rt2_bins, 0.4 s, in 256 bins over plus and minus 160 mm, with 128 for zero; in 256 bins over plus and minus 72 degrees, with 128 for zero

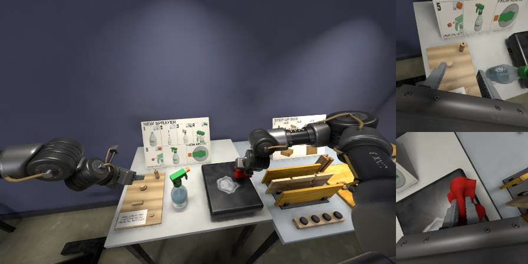R 523 -355 945, 47 -18 -87, -35 -94 0, 16. L 539 166 1026, 51 -30 -81, -50 -87 0, 66. Base. Camera 136 -20 1506, 79 -18 -58, -23 -97 0

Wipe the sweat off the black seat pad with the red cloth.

0 128 128 119 128 128 128 234 128 128 128 128 128 128 101 128 128 128
